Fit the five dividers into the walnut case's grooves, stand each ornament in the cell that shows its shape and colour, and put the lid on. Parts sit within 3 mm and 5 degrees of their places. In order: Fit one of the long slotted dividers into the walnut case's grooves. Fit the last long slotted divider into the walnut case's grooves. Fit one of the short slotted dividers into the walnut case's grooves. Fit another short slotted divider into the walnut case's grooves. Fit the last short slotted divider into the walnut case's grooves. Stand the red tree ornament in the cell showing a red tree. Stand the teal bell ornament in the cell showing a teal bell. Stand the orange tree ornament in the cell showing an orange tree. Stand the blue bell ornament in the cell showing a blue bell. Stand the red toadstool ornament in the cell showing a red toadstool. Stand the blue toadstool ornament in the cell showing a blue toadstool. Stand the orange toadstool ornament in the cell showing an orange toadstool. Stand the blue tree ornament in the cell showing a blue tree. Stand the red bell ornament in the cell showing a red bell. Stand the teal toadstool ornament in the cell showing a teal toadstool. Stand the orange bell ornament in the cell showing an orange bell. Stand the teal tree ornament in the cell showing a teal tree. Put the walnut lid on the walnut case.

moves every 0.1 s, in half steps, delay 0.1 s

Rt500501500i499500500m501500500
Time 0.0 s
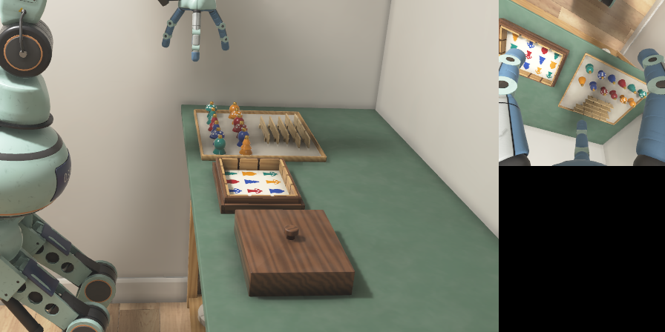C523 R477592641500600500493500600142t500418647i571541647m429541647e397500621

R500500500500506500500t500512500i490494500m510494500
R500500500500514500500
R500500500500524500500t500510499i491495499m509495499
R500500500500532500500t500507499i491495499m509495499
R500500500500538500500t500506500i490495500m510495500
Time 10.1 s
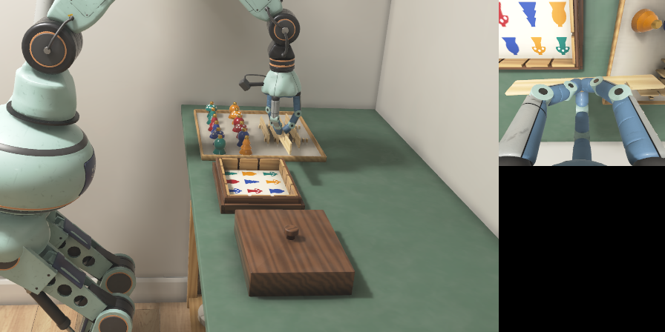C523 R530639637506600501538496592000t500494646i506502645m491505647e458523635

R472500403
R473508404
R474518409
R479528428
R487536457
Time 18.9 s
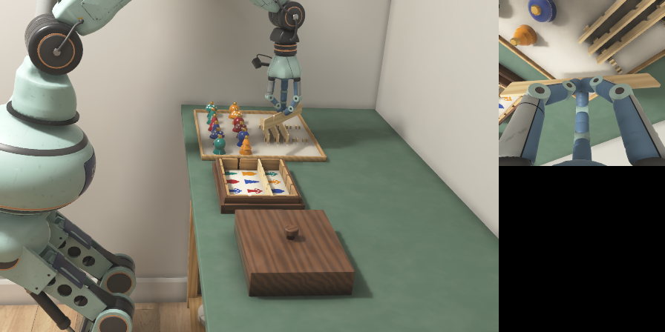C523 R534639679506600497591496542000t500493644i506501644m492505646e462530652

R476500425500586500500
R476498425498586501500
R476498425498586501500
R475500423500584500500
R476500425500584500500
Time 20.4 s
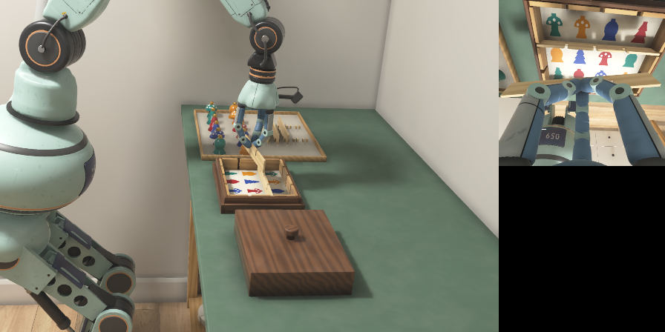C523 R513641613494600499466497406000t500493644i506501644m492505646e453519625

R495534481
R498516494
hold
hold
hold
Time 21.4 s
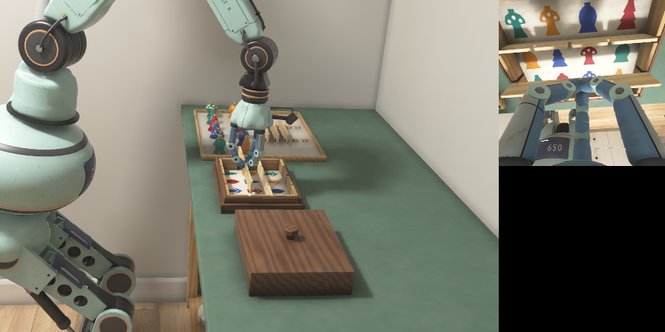C523 R511650606496600497455495411000t500493644i506501644m492505646e457522622

R500532500
R498532501
R500526500
R500516500
hold
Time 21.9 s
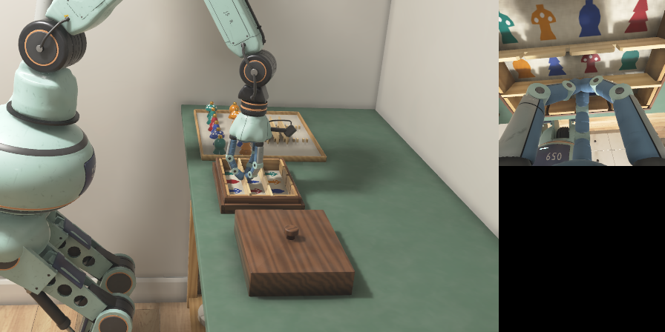C523 R510658606496600497455495411000t500493644i506501644m492505646e461526622

hold
Rt500511494i485493490m516490489
R500500500t500499500i499500500m501500500
Rt500498500i502501500m498501500
R500498500t500496500i503502500m497502500
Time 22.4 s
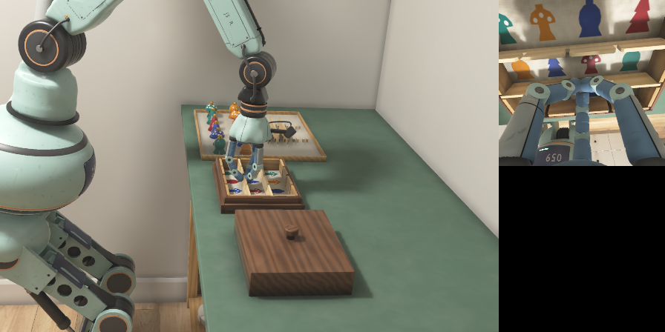C523 R511658606496600497455496411002t500491645i507501644m491506647e461526622

R500496500t500498499
R500490500i502501500
R500472500
R501454504t500499501i502502501m498500500
R506444523t500497502i503504501
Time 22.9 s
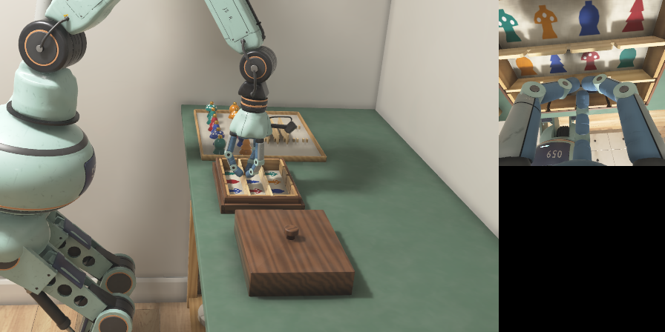C523 R511654607496600497455496411008t500488644i510503644m488508646e460525622

R513446548500496500500t500496502i504504502
R520464576499484498500
R524482595500472497500i502502501m499500500
R526494604502464499500
R527500601502460499500
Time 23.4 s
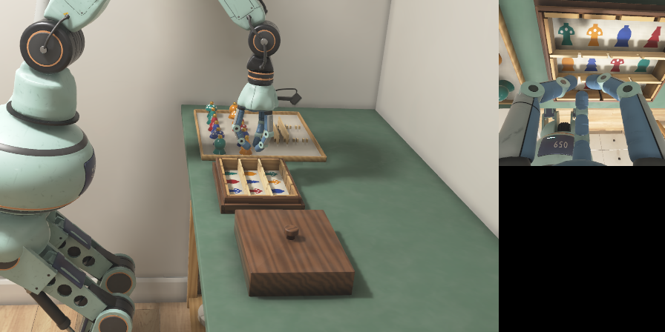C523 R515644625498600496468496405015t500484646i514507646m486508646e454520629

R527502601500460497500t500499500
R526500604500458497500
R526500604502458496500
R526500604502458496500
R527500601502460496500
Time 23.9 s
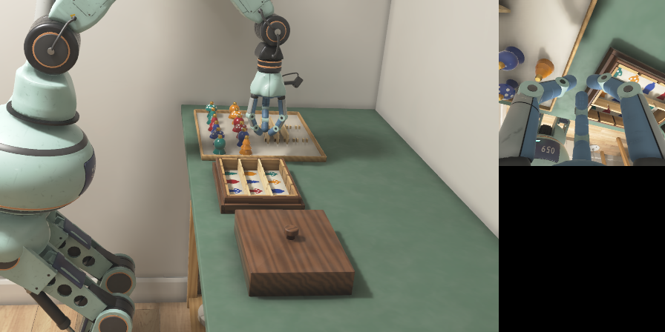C523 R523644653502600496506496400016t500483646i514508646m486508646e457523640

R525502603503460498500
R525500603503458498500
R525500603503458498500
R527500601503460498500
R528502603503462498500
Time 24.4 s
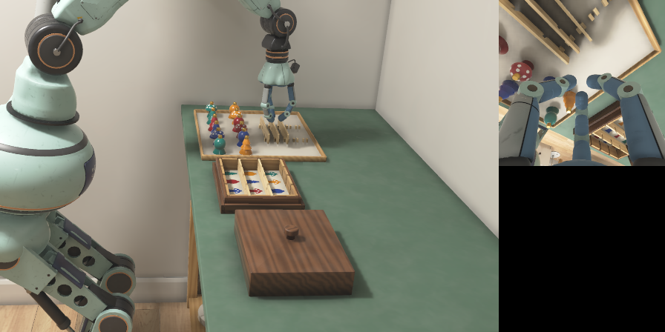C523 R529644678505600498540496408016t500483646i514508646m486508646e461529652

R525508600502470499500
R524514591502480499500
R519526569
R511532540502498499500
R504522518
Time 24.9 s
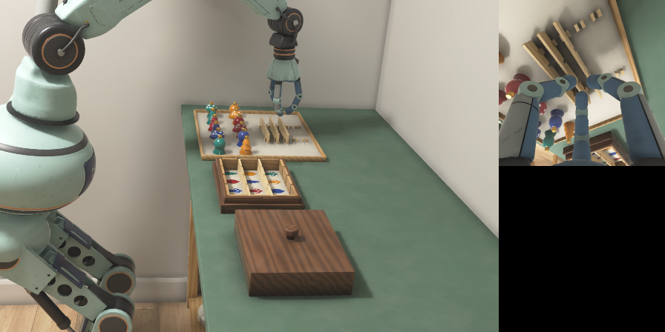C523 R536648704506600500561496421016t500483646i514508646m486508646e466542664

hold
hold
hold
hold
R502520499
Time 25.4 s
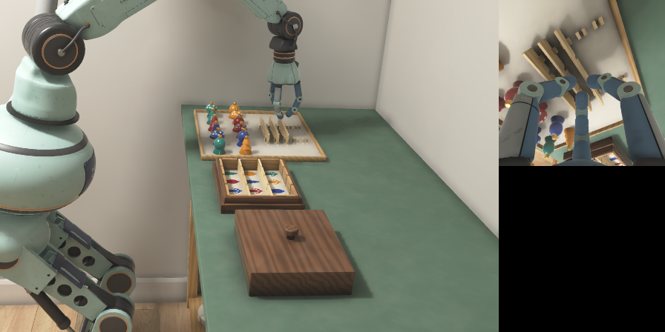C523 R536650705506600501561497421016t500483646i514508646m486508646e467544666

R500540497
R499542498
R500530500
R500514500
hold
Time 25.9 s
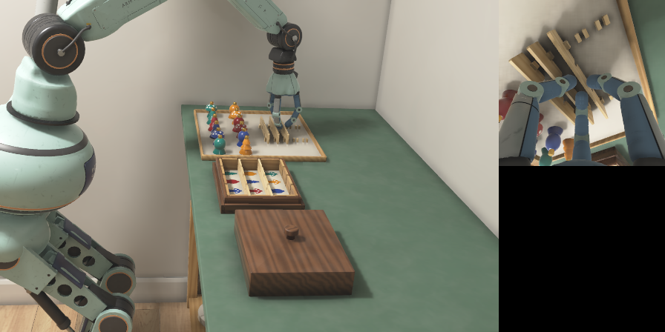C523 R536658705506600501561497420016t500483646i514508646m486508646e469548667

hold
Rt500504500i496498500m504498500
hold
Rt500504500i496498500m504498500
Rt500504500i496498500m504498500
Rt500504500i499500500m504498500
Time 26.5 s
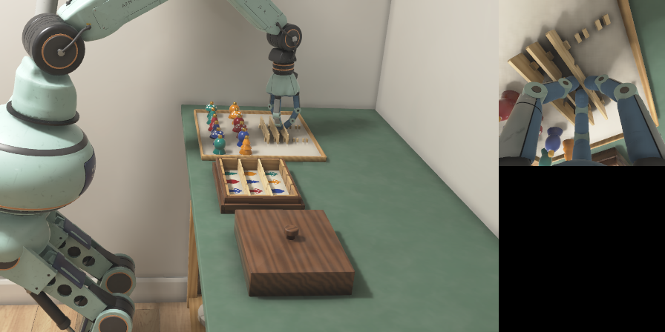C523 R536658705506600501561497420009t500487646i511506647m489506647e469548667

Rt500505500m505498500
Rt500505500m505497500
Rt500505500i500500499m505497499
Rt500505497i492495496m507496496
R500502500t500514491i480488487m518490486
